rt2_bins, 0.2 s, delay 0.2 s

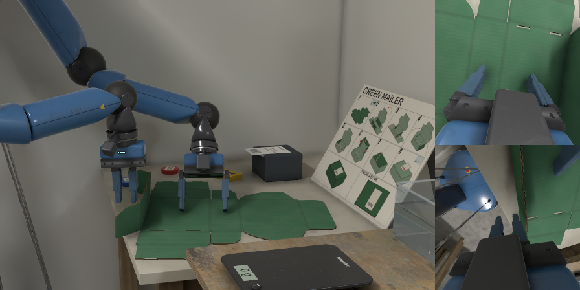R 355 -68 918, 3 0 -100, 99 -12 3, 23. L 535 -9 870, -6 -50 -86, -99 12 0, 91. Base. Camera 397 -1513 1379, 11 97 -23, 99 -11 0

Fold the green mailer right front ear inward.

0 113 102 113 128 130 129 38 128 128 128 128 128 128 0 128 128 128
